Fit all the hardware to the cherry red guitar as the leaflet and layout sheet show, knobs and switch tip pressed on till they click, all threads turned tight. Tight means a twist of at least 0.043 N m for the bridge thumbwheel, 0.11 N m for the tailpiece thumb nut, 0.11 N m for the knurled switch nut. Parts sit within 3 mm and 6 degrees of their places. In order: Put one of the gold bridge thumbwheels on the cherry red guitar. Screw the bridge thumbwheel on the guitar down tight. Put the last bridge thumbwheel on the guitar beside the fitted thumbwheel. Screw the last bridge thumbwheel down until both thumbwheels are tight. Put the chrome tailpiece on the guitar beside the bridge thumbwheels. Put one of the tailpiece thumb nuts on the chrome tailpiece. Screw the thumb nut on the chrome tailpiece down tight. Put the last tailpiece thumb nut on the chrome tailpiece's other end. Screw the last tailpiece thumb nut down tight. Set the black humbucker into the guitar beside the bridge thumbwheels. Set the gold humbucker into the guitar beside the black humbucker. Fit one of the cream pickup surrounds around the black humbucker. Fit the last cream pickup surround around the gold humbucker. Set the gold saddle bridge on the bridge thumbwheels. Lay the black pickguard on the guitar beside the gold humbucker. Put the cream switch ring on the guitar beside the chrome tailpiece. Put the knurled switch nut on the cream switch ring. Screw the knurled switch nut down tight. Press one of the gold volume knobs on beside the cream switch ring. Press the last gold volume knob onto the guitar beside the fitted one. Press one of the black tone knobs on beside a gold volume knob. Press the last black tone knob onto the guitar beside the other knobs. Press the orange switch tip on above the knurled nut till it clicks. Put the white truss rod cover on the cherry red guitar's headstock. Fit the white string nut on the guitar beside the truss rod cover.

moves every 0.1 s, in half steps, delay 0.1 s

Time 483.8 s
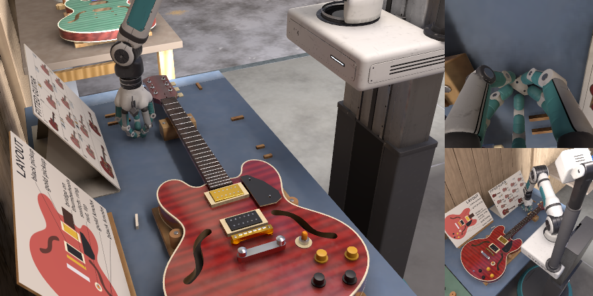C534 R430697565500600500429500570030t500476646i518494647m513518646r487519646l483494647e486550554

Ri502500500
Rt500503501i503499501l498500501
R501500502502504499500t500503501
R496500506502518499500t500504500i501500500
R491500509500534500500i499500500l502501500
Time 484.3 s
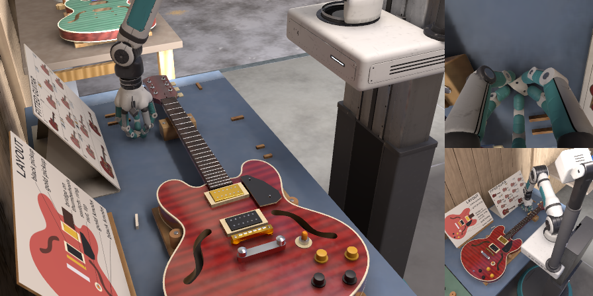C534 R430697565500600500429500571029t500478647i520493647m513518646r487519646l479493647e486550554

R486500516500552500500
R480500522501566502500t500499500
R478500522501570502500t500497500i500501500l501500500
R480500522500570500500t500494499
R482500518500560500500t500493499i501502500
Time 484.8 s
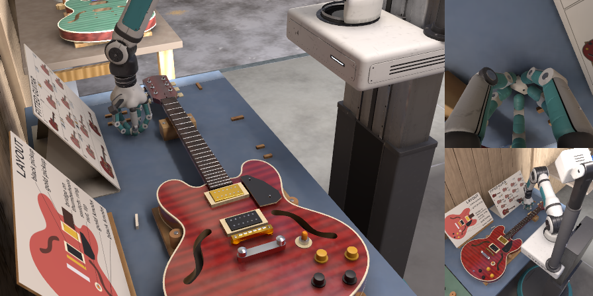C534 R425697569500600500470500596028t500480647i519493647m513518646r487519646l481494647e485553555

R487498513501546502500t500494500
R493498508501526502500t500500501i502501501
Rt500503501i501499501l499500500
Rt500504500i500499500
Rt500506500i500498500
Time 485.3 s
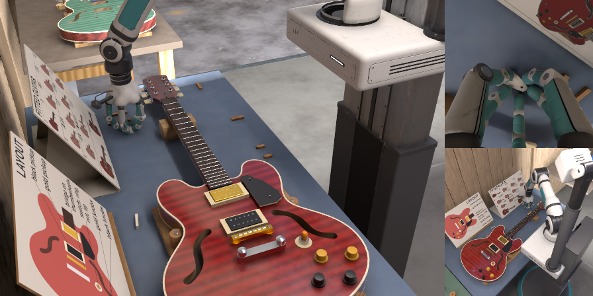C534 R422697572500600500505500600031t500475647i520495647m513518646r487519646l481494647e485556557

Rt500507500i500497500
Rt500507499i500497500
Rt500504499i500499500
Rt500499500i500501500
R502498499t500496501
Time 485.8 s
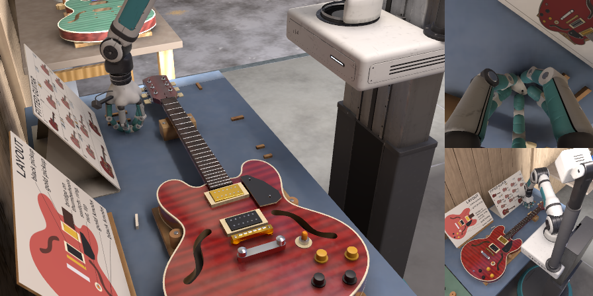C534 R422697572500600500505500600026t500483646i519492647m513518646r487519646l480494647e485556557

R502496499t500495501i501501500m501501500r500501500l499500500
R502494499t500496500i502500500r499501500
R503482501t500496500i504499500m502503500r498503500l496499500
R503468501t500494500i507498500m504505500r496505500l493497500
R502444499t500494500i507498500r496505500l493497500
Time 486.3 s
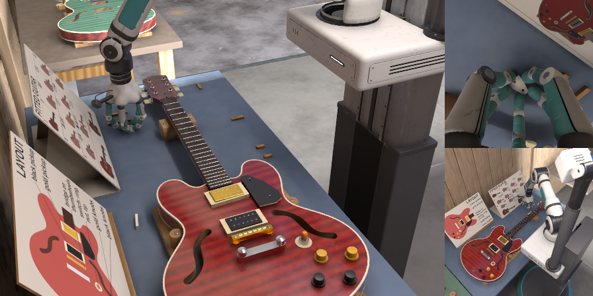C534 R422696572500600500504500600031t500477647i521493647m514519646r486520646l479494647e485554557

R504426498
R502416499r499501500
R503416501t500499500i501500500
R502430499
R502448499
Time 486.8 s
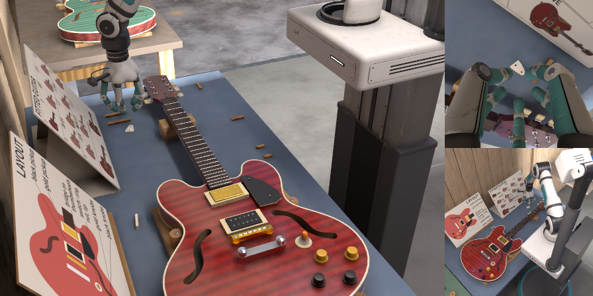C534 R422678572500600501504499600042t500471647i527491647m517523646r483524646l473491647e491540556

R502470499
R502488499498500501500
R503498501
hold
hold
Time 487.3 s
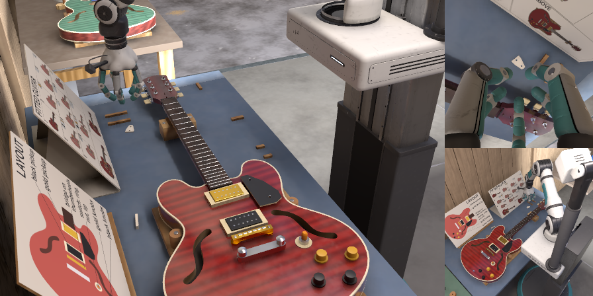C534 R422671572499600500504500600042t500471647i527491647m517523646r483524646l472491647e493536555

hold
Rt500498501i503499501m501501501r499501501l498499501
Rt500486504i519494505m508511504r492511504l483495505
Rt500466506i545486504m520528506r479528506l454485504
Rt500453502i565479493m527538502r471540502l435479493
Rt500452496i567478480m527537497r472539497l432478479
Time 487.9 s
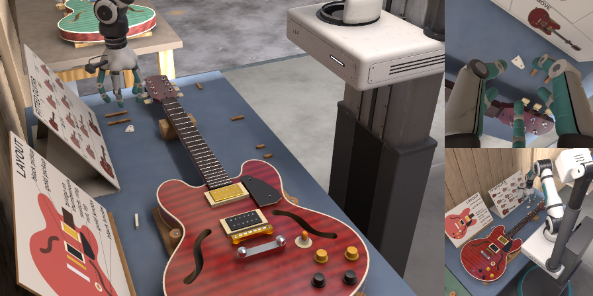C534 R422671572500600500504500600083t500450652i554483653m529539652r471540652l447483653e493536555

Rt500469494m520527494r481526494
hold
Ri510497492l490497492
hold
hold
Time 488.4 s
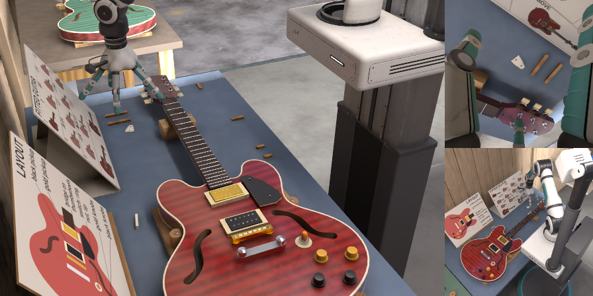C534 R422671572500600500504500600158t500410647i611464631m553572647r448572647l389464631e493536555

R502484499t500507500m498498500r501498500
R504470498t500511500m496495500r504495500
R503468496500494500500t500512500m494493500r505492500
R504474496500486500500t500509500m494492500r506491500
R504486491500476500500t500506500m494492500r506491500
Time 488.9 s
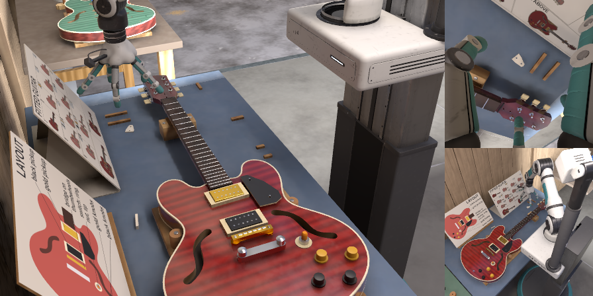C534 R422666571499600500501500600145t500422647i612464630m548566647r452566647l388464630e494533555

R504496489500468500500t500505500m494491500r507491500
R503508492500458500500t500504500m494491500r507491500
R503516496500452500500t500505500m494491500r507491500
R504520498500448500500t500506500m494491500r507491500
R504522498500448500500t500507500m493491500r507491500
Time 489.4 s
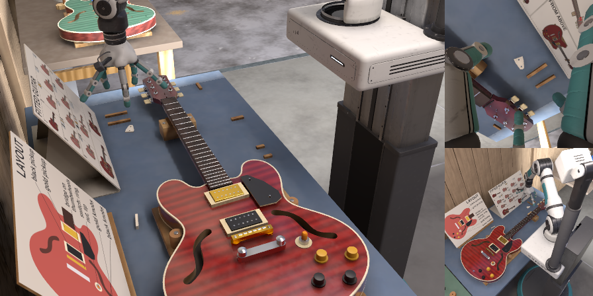C534 R423667570500600500466500594119t500430647i612464630m539554647r462553647l388464630e494533554

R504522498501448502500t500507500m493491500r507491500
R502520499501448502500t500508500m493491500r507491500
R502520499500448500500t500508500m493491500r507490500
R502522499500446500500t500508499m493491499r507490497
R502520499500446500500t500508499m493490495r507490493
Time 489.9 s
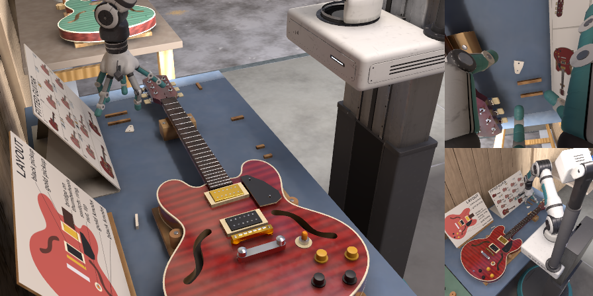C534 R423674569500600500426500567089t500441647i612464630m530541647r472540647l388464630e492537554

R502520499501448502500t500509500m493490491r507490490
R504520498501448502500t500510500m494491489r506491488
R504520498502448499500t500511497m494492490r506492492
R502520499502448499500t500511493m494492494r505493496
R502522499500448500500t500511490m497497497r502497499
